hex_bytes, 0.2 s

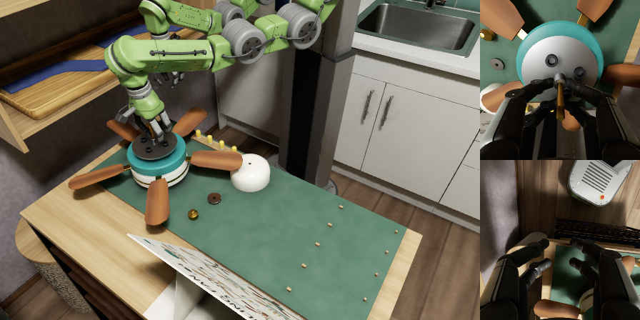R -268 649 1085, 0 100 0, 89 0 -45, 31, tips 18 -24 146, 18 23 146, -18 23 146, -18 -23 146. L -251 628 770, 8 99 11, -78 -1 62, 13, tips 18 14 146, 18 -15 146, -18 -5 145, -18 6 145. Base. Camera 786, -2 69 72, 100 3 0

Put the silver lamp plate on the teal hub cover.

800800800800800800C098008008008008008008008008008008008007FC80B8058037F67FEE3780089C83580073284E80073D85B8008C385B800800800
